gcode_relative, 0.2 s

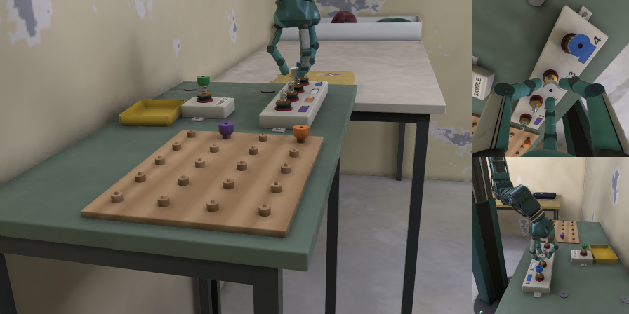R 467 -221 81, 0 0 -100, -96 -29 0, 34, tips 0 -25 152, 22 13 152, -22 13 152. Base. Camera -71 785 292, 54 -77 -34, -82 -57 -4

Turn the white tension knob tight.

G91 G1 X1.0 Y-0.6 Z-0.9 A0.0 B0.1 C22.6 S34.5
